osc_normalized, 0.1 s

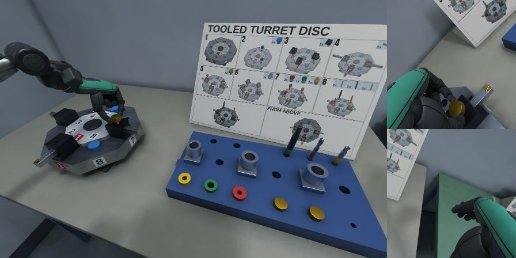R 372 -401 306, 0 1 -100, 90 -43 0, 96, tips 15 -12 123, 21 106 124, 4 106 125, -13 107 122, -28 104 102. L 469 387 104, 1 0 -100, -96 27 -1, 14, tips 18 -26 125, 15 -65 125, 6 -45 69, -10 -42 62, -21 -40 57. Base. Head 17 32. Camera 154 27 383, 72 25 -65, 29 -96 -5

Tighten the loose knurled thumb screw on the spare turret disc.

[0.000, 0.000, 0.000, 0.000, 0.000, 0.000, -1.00, 0.000, 0.000, 0.000, 0.000, 0.000, 0.000, 0.000, 0.000, 0.000, 0.000, 0.000, 0.000, 0.000, 0.000, 0.000, 0.000, 0.000, 0.000, 0.000, 0.000, 0.000, 1.00, -0.011, -0.011, -0.001, 0.003, 0.011, -0.003, 0.000, 0.000, 0.000, 0.000, 0.000, 0.000, 0.000, 0.000, 0.000, 0.000, 0.000, 0.000, 0.000, 0.000]
